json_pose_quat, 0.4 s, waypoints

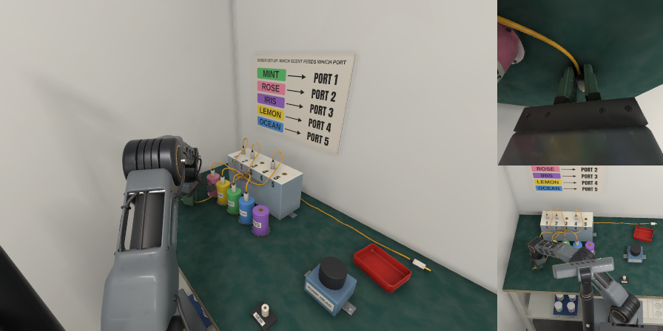R 348 489 14, -6 8 -99, -81 -59 0, 16. Base. Camera 94 -205 530, 55 69 -47, 78 -63 -2
{"arm": {"position": [0.348, 0.489, 0.014], "rotation": [0.023, -0.891, 0.451, 0.046], "gripper": 0.016}, "base": [0.000, 0.000, 0.000]}

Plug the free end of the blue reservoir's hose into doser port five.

{"arm": {"position": [0.349, 0.489, 0.019], "rotation": [0.023, -0.892, 0.449, 0.046], "gripper": 0.000}}
